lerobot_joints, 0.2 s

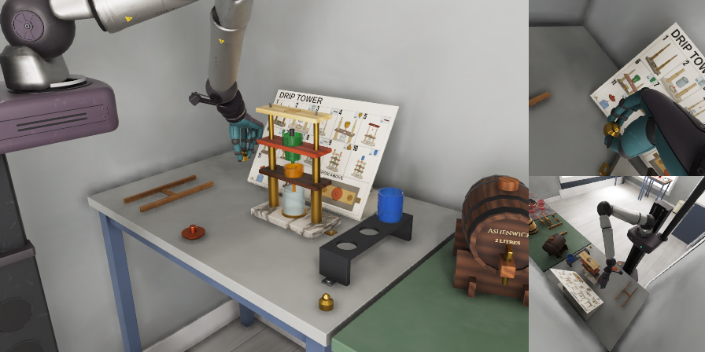R joints 33 77 47 105 36 -28 -90, 552 101 130, 0 0 -100, 91 41 0, 18, tips 15 26 125, 25 59 126, 7 59 126, -10 41 57, -21 40 53. Torso joints 858. Base. Camera -166 -886 526, 58 73 -36, 77 -64 -4
{"j1.pos": 32.6, "j2.pos": 76.6, "j3.pos": 46.5, "j4.pos": 104.7, "j5.pos": 35.5, "j6.pos": -27.7, "j7.pos": -90.2, "grip.pos": 19, "thumb_x.pos": 15.2, "thumb_y.pos": 26.2, "thumb_z.pos": 124.7, "index_x.pos": 24.9, "index_y.pos": 59.2, "index_z.pos": 125.9, "middle_x.pos": 7.1, "middle_y.pos": 59.4, "middle_z.pos": 125.8, "ring_x.pos": -9.7, "ring_y.pos": 41.3, "ring_z.pos": 57.4, "little_x.pos": -21.5, "little_y.pos": 40.5, "little_z.pos": 52.6, "t1.pos": 858.3, "forward.pos": 0.0, "left.pos": 0.0, "turn_left.pos": 0.0}

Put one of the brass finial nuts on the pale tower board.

{"j1.pos": 32.3, "j2.pos": 64.5, "j3.pos": 41.3, "j4.pos": 105.9, "j5.pos": 40.4, "j6.pos": -10.6, "j7.pos": -96.9, "grip.pos": 3, "thumb_x.pos": 17.8, "thumb_y.pos": 49.7, "thumb_z.pos": 117.7, "index_x.pos": 22.2, "index_y.pos": 47.6, "index_z.pos": 121.8, "middle_x.pos": 5.8, "middle_y.pos": 48.5, "middle_z.pos": 121.3, "ring_x.pos": -9.7, "ring_y.pos": 42.2, "ring_z.pos": 55.7, "little_x.pos": -21.5, "little_y.pos": 41.4, "little_z.pos": 50.8, "t1.pos": 858.4, "forward.pos": 0.0, "left.pos": 0.0, "turn_left.pos": 0.0}
